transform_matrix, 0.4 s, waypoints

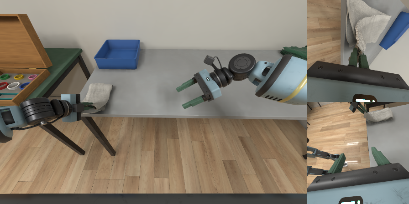R 511 -115 184, -10 82 -56, 99 12 1, 80. L 557 309 75, 68 -26 -68, 71 0 71, 6. Base. Head 0 49. Camera 188 0 519, 66 0 -75, 0 -100 0
right matrix: -0.075 0.993 -0.096 0.511 0.555 0.122 0.823 -0.115 0.829 0.009 -0.560 0.184; gripper: 0.080
left matrix: 0.186 0.708 0.681 0.557 0.965 0.000 -0.263 0.309 -0.186 0.706 -0.683 0.075; gripper: 0.006
base: 0.000 0.000 0.000
head: -0.001 0.848

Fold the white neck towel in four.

right matrix: -0.075 0.993 -0.096 0.511 0.555 0.122 0.823 -0.115 0.829 0.008 -0.560 0.184
left matrix: 0.180 0.729 0.660 0.576 0.965 -0.001 -0.263 0.311 -0.191 0.685 -0.704 0.105; gripper: 0.007
head: -0.001 0.845
